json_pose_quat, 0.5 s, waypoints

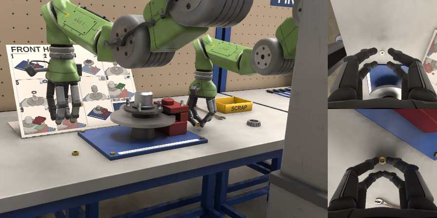R 534 -232 26, 0 0 -100, 88 48 0, 12, tips 19 -13 146, 18 14 146, -18 6 144, -18 -6 144. L 493 267 111, 0 0 -100, 100 -1 0, 23, tips 18 19 146, 18 -19 147, -18 -19 147, -18 19 147. Base. Camera -394 571 364, 80 -55 -24, -56 -83 5
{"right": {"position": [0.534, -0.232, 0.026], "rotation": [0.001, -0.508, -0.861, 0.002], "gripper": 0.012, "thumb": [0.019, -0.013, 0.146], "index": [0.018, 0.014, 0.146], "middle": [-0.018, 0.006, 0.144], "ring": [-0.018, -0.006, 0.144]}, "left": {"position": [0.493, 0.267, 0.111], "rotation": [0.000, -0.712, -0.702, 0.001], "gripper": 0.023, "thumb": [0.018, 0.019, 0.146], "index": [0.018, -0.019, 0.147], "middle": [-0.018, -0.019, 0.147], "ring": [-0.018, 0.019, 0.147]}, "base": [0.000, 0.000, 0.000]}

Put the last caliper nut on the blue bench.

{"right": {"position": [0.534, -0.232, 0.016], "rotation": [-0.002, -0.507, -0.862, 0.000], "gripper": 0.000, "thumb": [0.019, -0.004, 0.142], "index": [0.018, -0.001, 0.140], "middle": [-0.018, -0.003, 0.139], "ring": [-0.018, 0.003, 0.139]}, "left": {"rotation": [-0.001, -0.712, -0.702, -0.001], "index": [0.018, -0.019, 0.146]}, "base": [0.000, 0.000, -0.001]}
